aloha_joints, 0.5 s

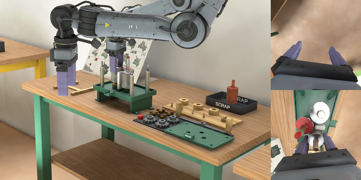R joints 22 18 29 46 -15 -73 3, 472 -543 167, 0 0 -100, 37 93 0, 49. L joints 20 -4 -12 76 3 -96 10, 535 140 281, 0 0 -100, 0 100 0, 94. Torso joints 744. Camera 230 1414 673, 8 -95 -29, -100 -9 2
[0.342, -0.071, -0.212, 1.331, 0.050, -1.680, 0.174, 1.00, 0.389, 0.321, 0.499, 0.800, -0.260, -1.282, 0.049, 0.52, 0.744]

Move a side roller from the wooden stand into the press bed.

[0.344, -0.072, -0.212, 1.328, 0.050, -1.678, 0.175, 1.00, 0.416, 0.336, 0.478, 0.722, -0.243, -1.232, 0.040, 0.41, 0.745]
